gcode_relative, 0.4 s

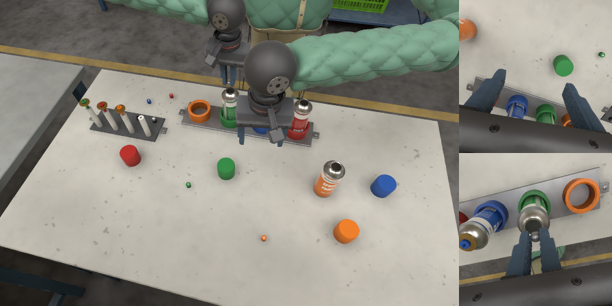R 578 -184 186, 1 0 -100, -15 -99 0, 13. L 809 -88 232, 0 0 -100, 0 -100 0, 76. Base. Camera 1180 -114 764, -52 -7 -85, -9 100 -3

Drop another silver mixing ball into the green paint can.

T1 G91 G1 X-0.5 Y1.2 Z-2.1 A0.0 B0.3 C0.0 S9.4
T2 G91 G1 X-0.3 Y-1.0 Z0.1
